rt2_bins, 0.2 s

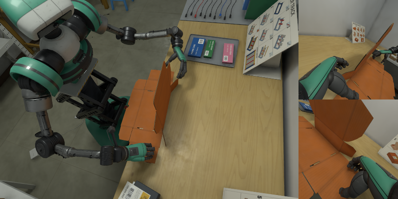R 512 -300 36, -7 19 -98, 90 44 2, 68, tips 15 5 124, 21 87 125, 4 90 125, -12 89 121, -28 90 109. L 548 137 108, -36 -74 -56, -90 44 0, 88, tips 15 5 124, 21 -97 125, 4 -98 125, -12 -99 121, -28 -94 107. Base. Camera 744 -468 889, -29 44 -85, 94 31 -15

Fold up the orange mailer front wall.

0 121 146 131 121 119 156 123 128 135 128 128 124 128 128 124 128 128 128 128 128 128 128 121 148 130 137 125 132 53 128 127 128 128 132 128 128 133 128 128 134 128 128 129 128 128 128 128
